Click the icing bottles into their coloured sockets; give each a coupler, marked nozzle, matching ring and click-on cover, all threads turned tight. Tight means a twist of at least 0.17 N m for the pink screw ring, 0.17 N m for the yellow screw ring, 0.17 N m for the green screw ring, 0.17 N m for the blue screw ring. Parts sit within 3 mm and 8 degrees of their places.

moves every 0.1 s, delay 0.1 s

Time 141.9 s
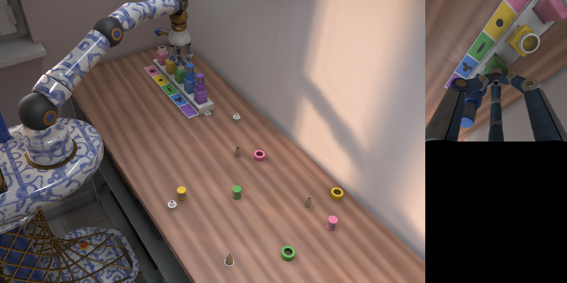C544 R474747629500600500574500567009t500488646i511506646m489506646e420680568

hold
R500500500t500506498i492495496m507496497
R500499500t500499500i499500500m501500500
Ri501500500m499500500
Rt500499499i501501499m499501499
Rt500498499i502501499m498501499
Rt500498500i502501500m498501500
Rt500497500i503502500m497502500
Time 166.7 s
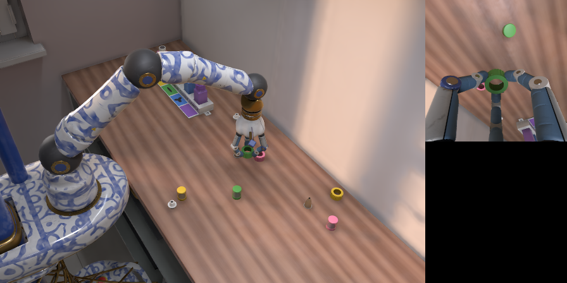C544 R532743501500600500411500545031t500477646i520512646m480512646e461651475

R485487542501481501500
R485487541501481501500
R485487541500481500500
R484487541500481500500
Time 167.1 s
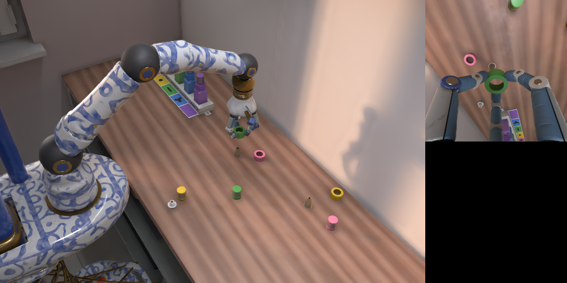C544 R526738519500600500402500519031t500477646i520512646m480512646e459651481

R484487541501481500500
R485488541501481500500
R485488542500480500500
R485487542500481500500
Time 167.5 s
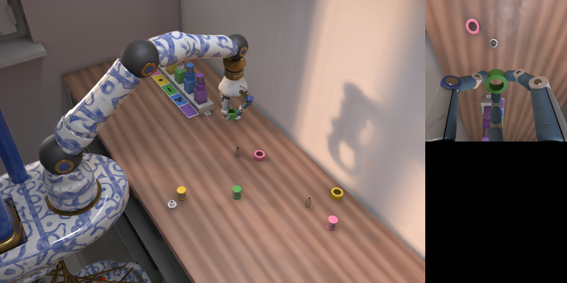C544 R520733537500600500400500491031t500477646i520512646m480512646e458653488

R484487542501481500500
R485488541501481500500
R485489541501481500500
R485490542500481500500
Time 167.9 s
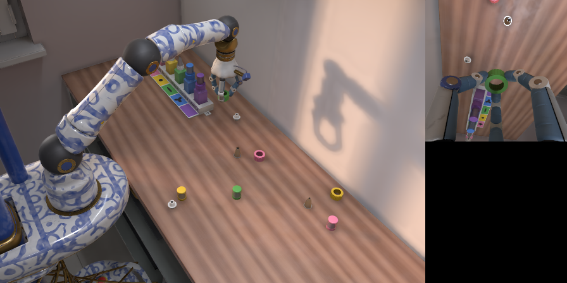C544 R515728552500600500406500467031t500477646i520512646m480512646e458657495

R485491541500481500500
R486494537501481500500
R489498528501483500500
R493502519500486500500
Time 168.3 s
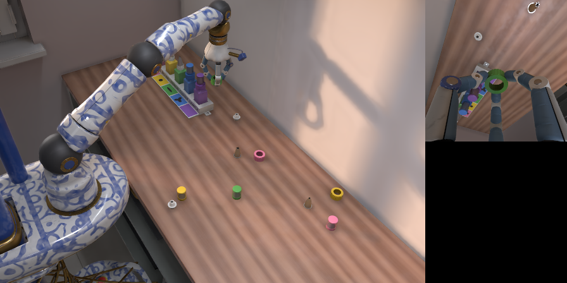C544 R509724570500600500419500442031t500477646i520512646m480512646e458667507

R497503510500492500500
hold
hold
hold
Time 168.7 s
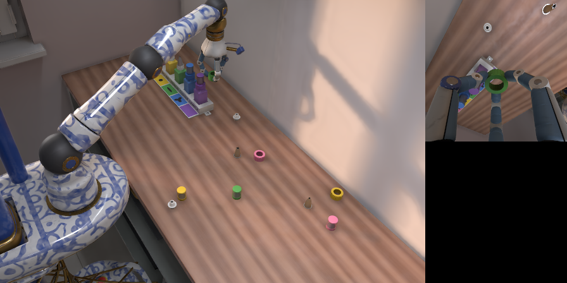C544 R507725575500600500427500432031t500477646i520512646m480512646e457673512

hold
B500504500
B500512500
B500521500
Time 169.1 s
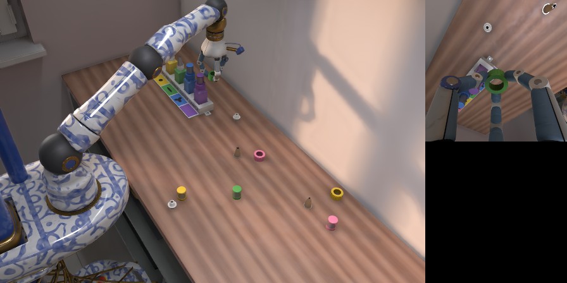C544 R507725575500600500427500432031t500477646i520512646m480512646e457673512

B500528500
B500535500
B500541500
B500547500
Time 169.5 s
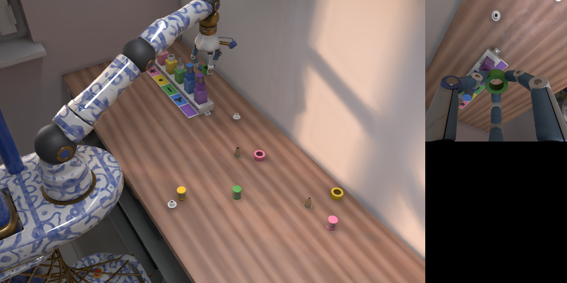C544 R500725586500600500427500432031t500477646i520512646m480512646e451673521

B500549500
B500551499
B500551499
B500551500
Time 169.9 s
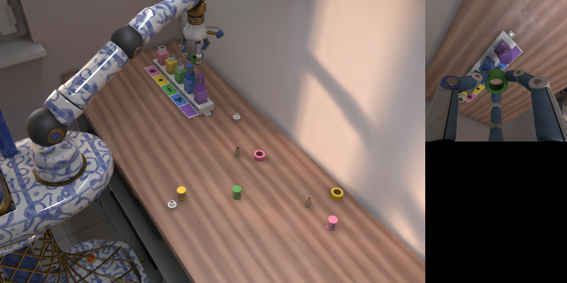C544 R489725604500600500427500432031t500477646i520512646m480512646e440673539

B500548500
B500544500
B500540500
B500534500
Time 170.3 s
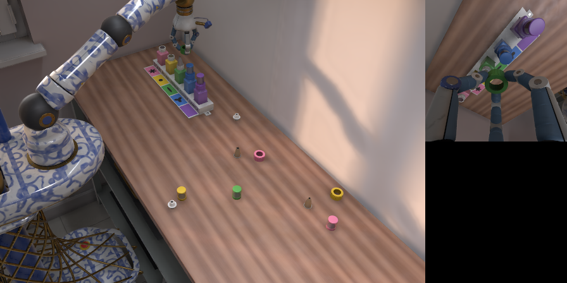C544 R479725621500600500427500432031t500477646i520512646m480512646e430673556

B500525500
B500518500
Ri473483482m529485482 B500509500
hold
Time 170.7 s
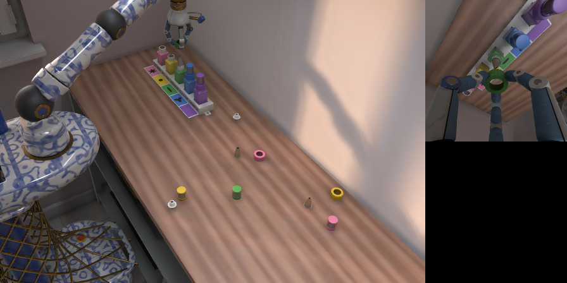C544 R474725629500600500427500432031t500477646i520512646m480512646e424673566

hold
hold
hold
R499507500
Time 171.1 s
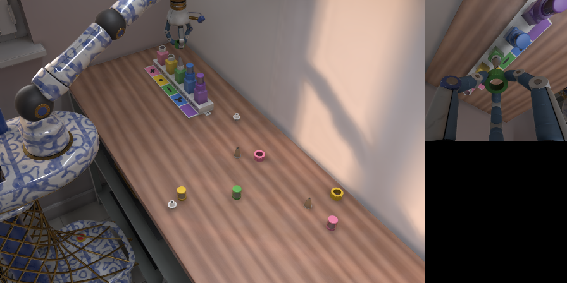C544 R474725629500600500427500432031t500477646i521512646m480512646e424673566

R499515500
R499520500
R500521500
R500513500
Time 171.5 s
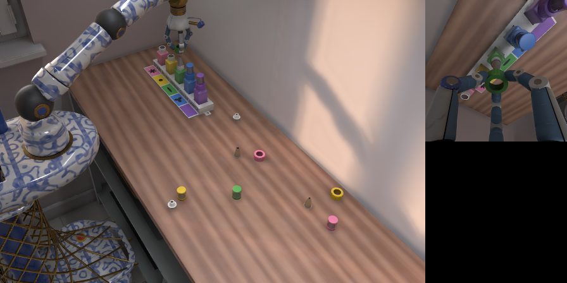C544 R474732629500600500427500432031t500477646i521512646m480512646e424672565

R500505500
hold
hold
R500511499
R500522499
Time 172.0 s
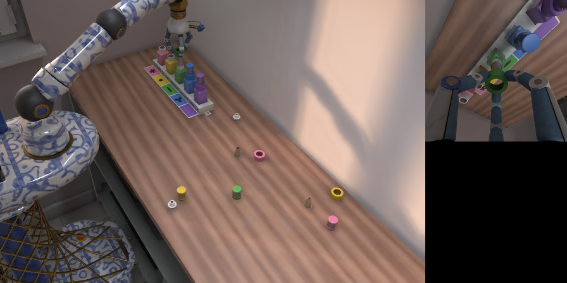C544 R474734629500600500427500432031t500477646i521512646m480512646e425672565

R501524499500499500500
R501520500
R500516500
R500514500
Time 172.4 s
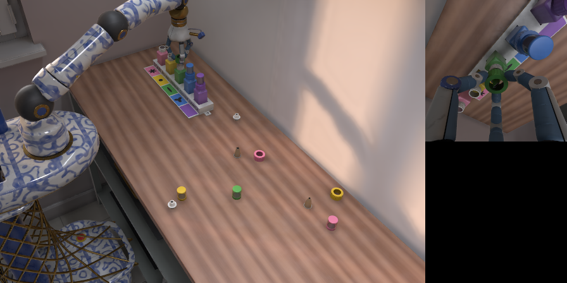C544 R474744629500600500427500431031t500477646i521512646m480512646e426673564

R500512500
R500511499
R500507499
R500502500
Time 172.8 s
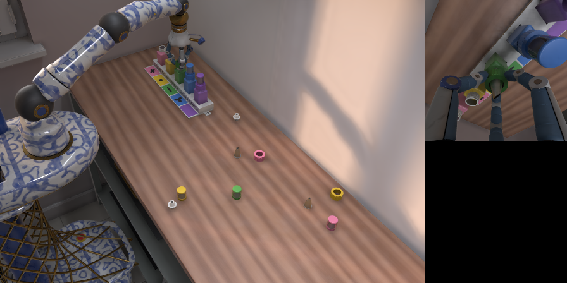C544 R474748629500600500427500431031t500477646i521512646m480512646e427674564

hold
hold
R500501500500511500500
R500501500500524500500
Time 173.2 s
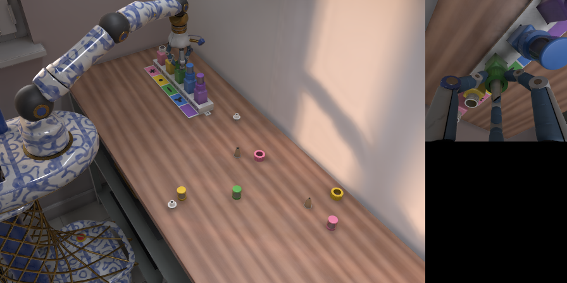C544 R474749629500600500427500432031t500477646i521512646m480512646e427674564

R500501500500539500500t500521490i472484483m528483482
R500501500499549500500
R500501500499554500500
R500501500499555500500
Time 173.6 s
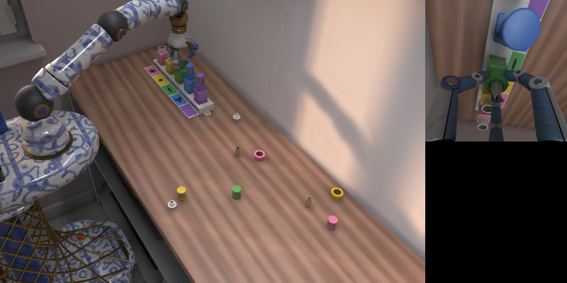C544 R474749629500600500400500494031t500477646i521512646m480512646e425673566

R500501500499555500500
R500501500499554500500
R500501500500555500500
R500501500500555500500
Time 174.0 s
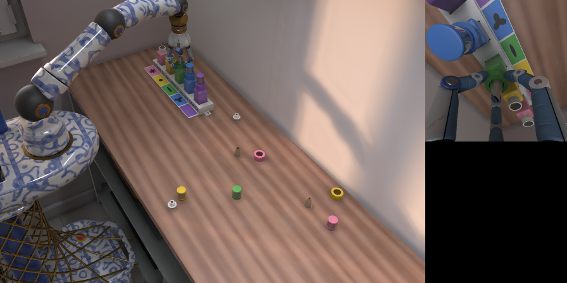C544 R474749629501600500419501558031t500477646i521512646m480512646e423673567

R500501500499555501500
R500501500499555501500
R500501500499554500500
R500501500499555500500
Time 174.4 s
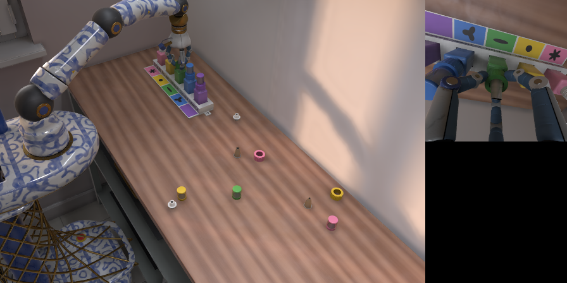C544 R474749629500600500493500600031t500477646i521512646m480512646e420672570

R500502500499555500500
R500502500499555500500
R500501500499555500500
R500501500500554501500
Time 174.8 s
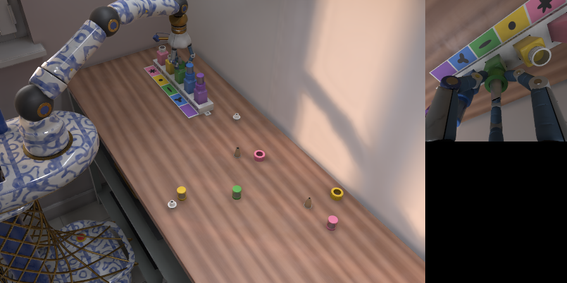C544 R474749629500600500566500575031t500476646i521512646m480512646e418673572

R500502500500555501500
R500502500499555500500
R500502500499555500500
R500502501499555500500
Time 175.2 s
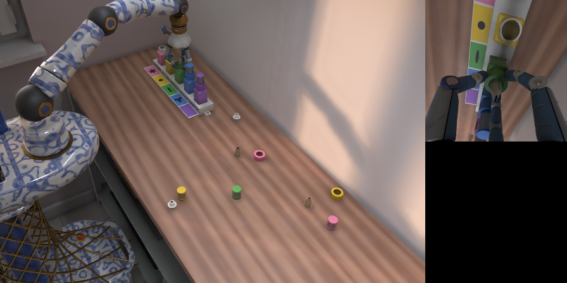C544 R474749629500600500599500516031t500476646i521512646m480512646e417673573

R500502500499555501500
R500502501499554500500
R500502501499555500500
R500502501500555500500
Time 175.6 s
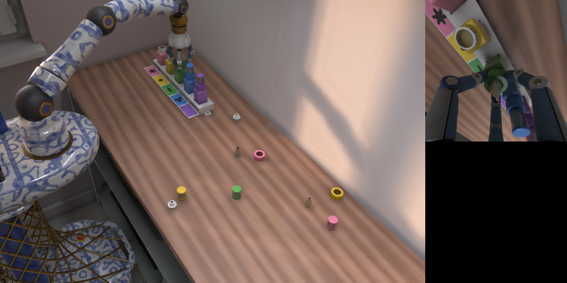C544 R474749629500600500581500442031t500476646i520512646m480511646e415674575

R500502501500555500500
R500502500499554500500e493505507
R500502501499555501500
R501502501499555501500
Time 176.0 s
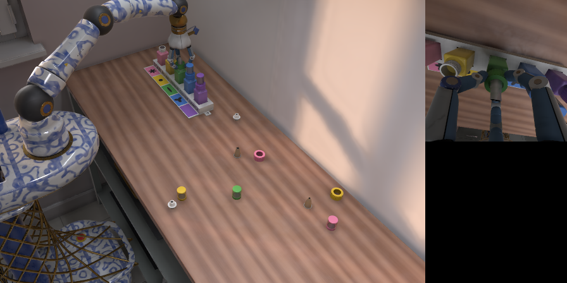C544 R474749629500600500517500401031t500476646i521512646m480511646e412675578

R501502500500555500500
R500502500499553500500t500517493i479488489m522487488
R500502500499545500500t500506498i492496497m508495497
R501502501499534500500t500499500i500501500m500501500
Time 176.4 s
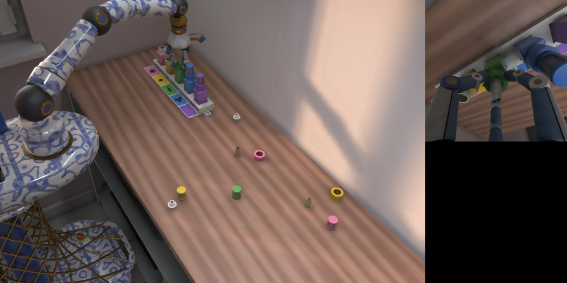C544 R474749629500600500444500417032t500476646i521512646m479512646e410676579

R500502500500519500500i501500500m499500500
R500502500t500498500i501500500m499500500
Rt500498500i501500500m498500500
Rt500496500i502501500m497501500
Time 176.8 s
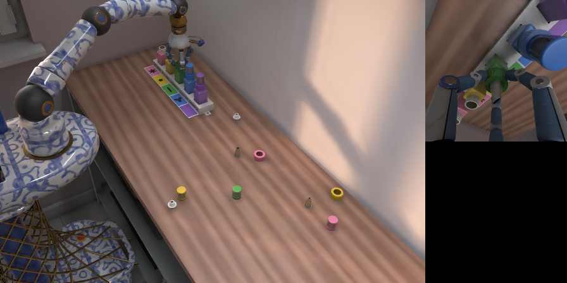C544 R474750629500600500426501433036t500474646i523513646m477513647e409677580

Rt500497500i503502500
R500499500t500499500i502501500
R500491500500495500500t500499500m499501500
R500482500500487500500i501501500
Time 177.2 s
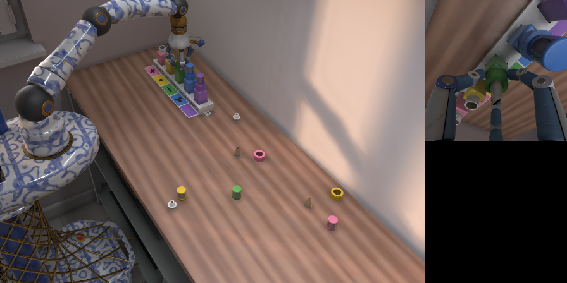C544 R474749629500600500428500431042t500471646i525514646m475514647e410677580

R500485500500472500500
R500493500501456500500
R500499500501448500500m499500500
R500500499501445500500t500499500
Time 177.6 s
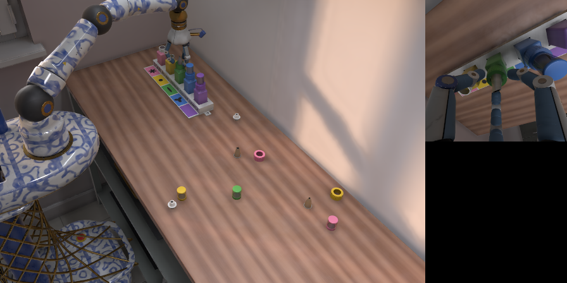C544 R474745629500600501465501406043t500470646i526515646m474515647e411675578

R500500499500445500500
R500499500500446500500
R500499500501446500500
R500500500501446500500
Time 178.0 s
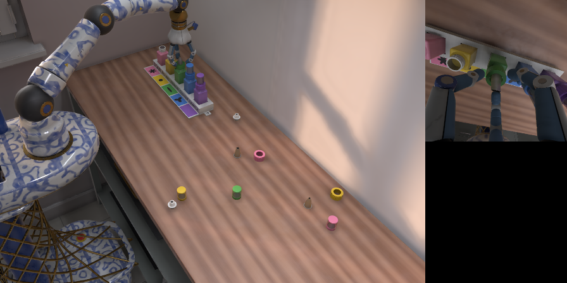C544 R474745629500600500542500409045t500470646i526515646m474515647e413674577

R500500500501445500500e502499498
R500500500501446500500
R499500500501446500500
R500500499501446500500
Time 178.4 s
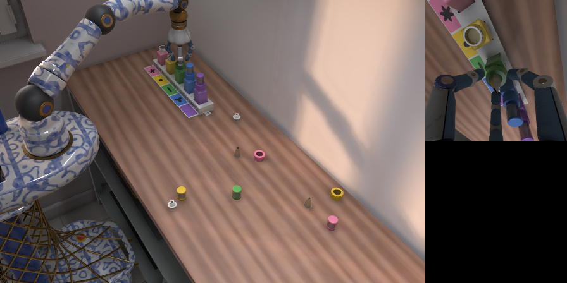C544 R474745629500600500594500466045t500470646i526515646m474515647e414673575

R500500499500446500500
R500500500500446500500
R500499500501446500500
R500499500501446500500
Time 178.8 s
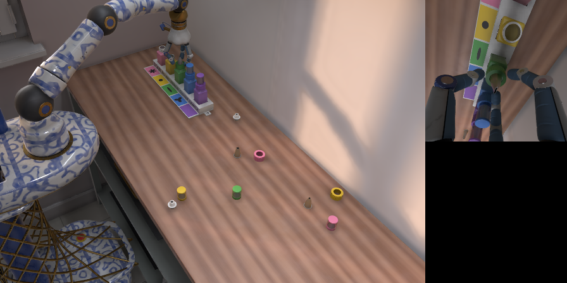C544 R474745629500600500586500551045t500470646i526515646m474515647e417672573

R500499500501446500500
R500500500501446500500
R500500500501446500500
R500500500501446500500
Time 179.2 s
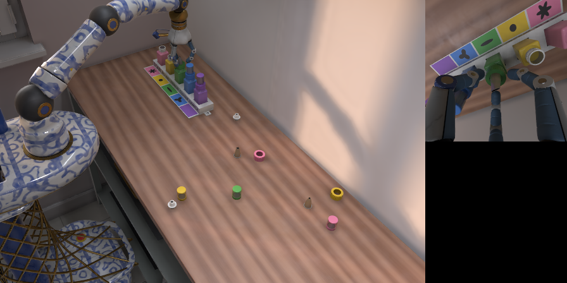C544 R474745629500600500534500594045t500470646i526515646m474515647e418672571

R500500500500445500500
R500500499500446500500
R499500500501446500500
R499499500501447500500
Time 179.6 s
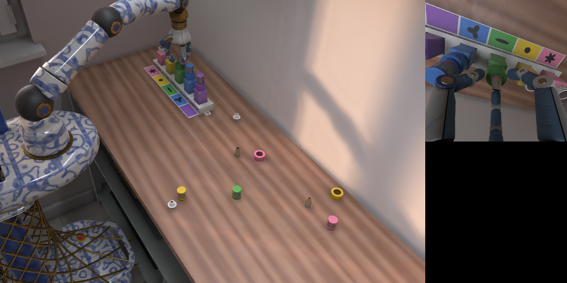C544 R474745629500600500457500590045t500470646i526515646m474515647e420672569

R500499500501447500500
R500500500501447500500t500501500i499499500m502499500
R500507499501458500500t500504500i496498500m505498500
R500513500501473500500
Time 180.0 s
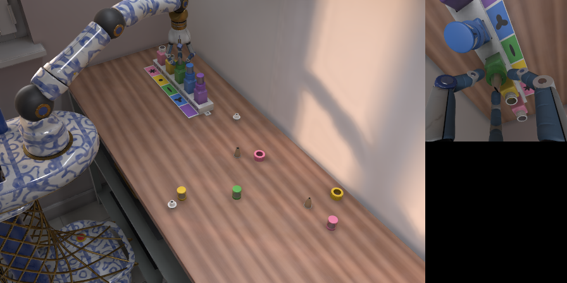C544 R474746629500600500405500531042t500471646i525515646m475514647e423672567

R500511500500487500500t500504500i496498500m505498500
R500505500500495500500t500504500i496498500m504497500
Rt500504500i501500500m500499500
Rt500503499i496497498m505497498
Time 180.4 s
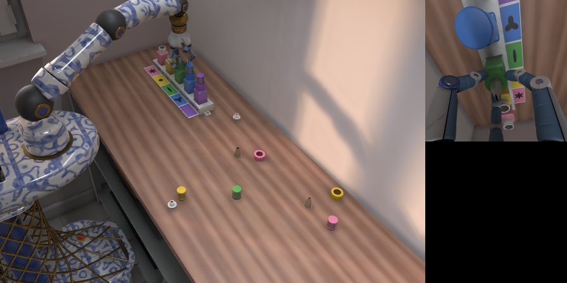C544 R474749629500600500402500519035t500474646i522513647m478512647e424673567

Rt500511495i485490492m517491491
Rt500519491i474485485m527485484
Rt500522489i472484483m529483482
hold
R500499499m528484483
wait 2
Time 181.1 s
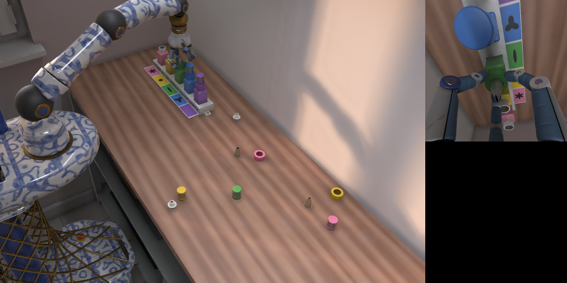C544 R474749629500600500402500519031t500476645i521512645m480512646e424673566

R500499499500512500500
R500499499499525500500
R500499499499538500500
R500499499499547500500
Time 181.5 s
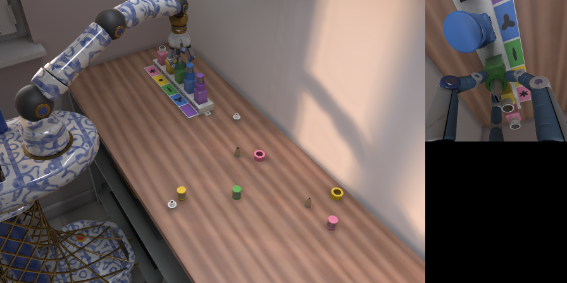C544 R474749629500600500409500541031t500477645i521512645m480512646e423673567

R500499499499552500500
R500499499499552500500
R500499499499552500500
R500499499499552500500
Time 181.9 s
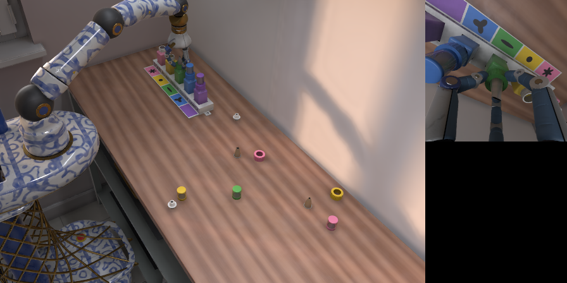C544 R474749629500600500452500588031t500477645i521512645m480512646e421672569

R500499499499552500500
R500499499500552500500e492500508
R500499499500553501500
R500499500499553501500
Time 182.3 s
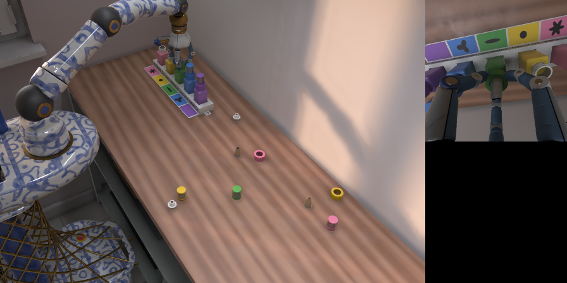C544 R474749629501600500525500597031t500477645i521512646m481512646e419672571

R500500500499552500500
R500500500499551500500
R500499500500552500500
R500500500500552500500
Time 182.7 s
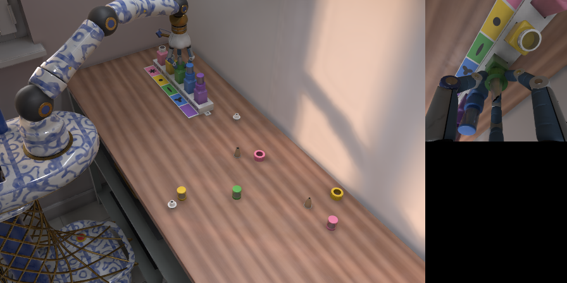C544 R474749629500600500585500553031t500476645i521512645m481512646e416673573

R500500500499553500500i472486484m526484484
R500500500499552501500
R500500500500552500500
R500500500500552500500
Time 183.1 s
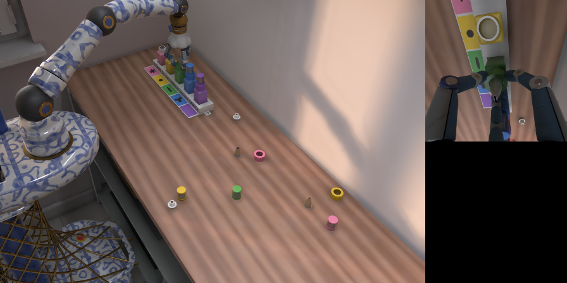C544 R474749629500600500598500481031t500476646i521512645m480511646e415674575

R500500500499552500500
R501500500499552501500
R501500500500547500500
R501500500500543500500
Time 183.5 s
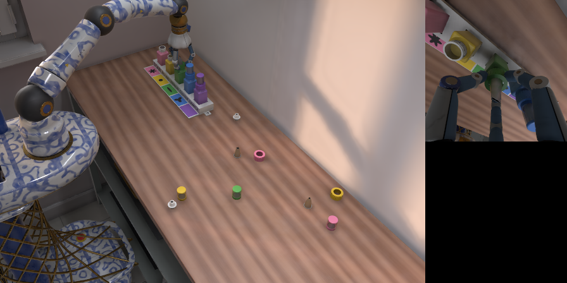C544 R474749629500600500558500419031t500476645i520512645m480511646e413675577

R501500500500537500500
R501500500499532500500
R501500500500525500500i471488484m525481483
R502500500500521500500
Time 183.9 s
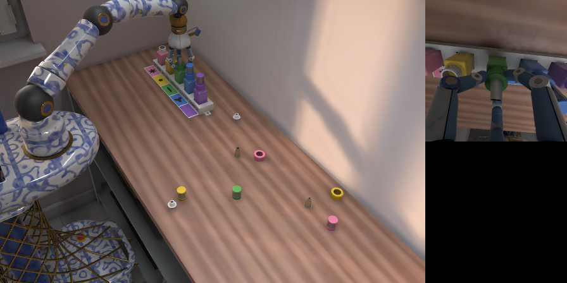C544 R473749629500600500508500400031t500476645i522510646m482513646e411675578

R502500500500515500500i469490483
R501500500500495500500
Ri467493483m521477484
hold
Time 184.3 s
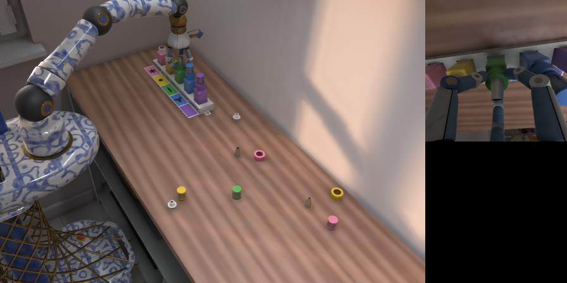C544 R473749629500600500497500400031t500477645i523510646m483514646e411675579

hold
hold
R501500499500499500500t500513494i480492491m515487491
R501500499500498500500t500502499i496499499m503497499
